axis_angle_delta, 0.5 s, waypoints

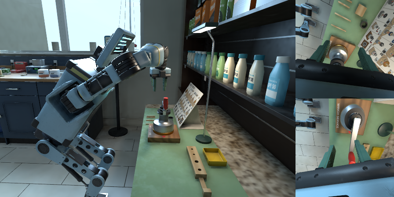R 513 -57 330, -2 4 -100, 95 32 0, 50. L 509 191 312, 0 0 -100, 98 20 0, 74. Base. Camera 480 -1055 559, -3 96 -28, 100 4 1

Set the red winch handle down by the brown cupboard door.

right position: 3.3 2.8 -6.6; rotation: 0.04 0.01 -1.00 19.1
left position: 3.8 2.6 -4.1; rotation: -0.01 -0.02 -1.00 21.5
base: 0.0 0.0 0.0
